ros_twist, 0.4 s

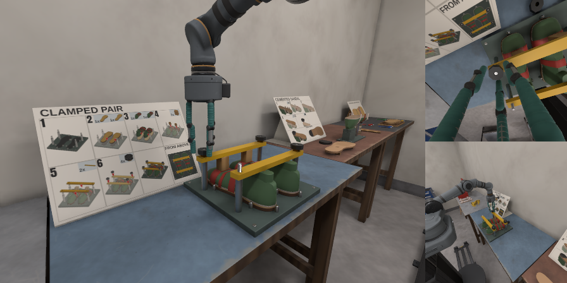R 589 240 145, 0 0 -100, 34 -94 0, 48. Base. Camera 147 557 311, 76 -60 -26, -62 -79 0

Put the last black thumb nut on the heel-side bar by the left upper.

twist: {linear: {x: 0.000, y: 0.000, z: 0.031}, angular: {x: 0.00, y: 0.00, z: 0.01}}
gripper: {position: 0.062}
cmd_vel: {linear: {x: 0.000, y: 0.000}, angular: {z: 0.000}}
